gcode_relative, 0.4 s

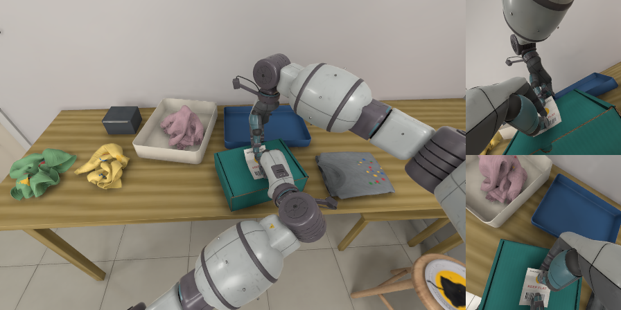R 729 -128 912, -66 10 -74, 74 -7 -67, 0, tips 21 49 152, 25 66 154, 8 54 83. L 650 -142 901, 60 14 -79, -76 -18 -62, 0, tips 21 -50 152, 24 -71 155, 9 -54 93. Base. Head -5 46. Camera 199 -7 1435, 70 -6 -72, -8 -100 0

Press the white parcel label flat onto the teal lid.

T1 G91 G1 X0.0 Y0.0 Z0.0 A0.0 B0.0 C0.0 S0.5
T2 G91 G1 X-1.7 Y-0.8 Z-7.9 A-0.7 B2.5 C0.1 S3.9
T2 M100 (thumb) 0.2 4.0 0.7
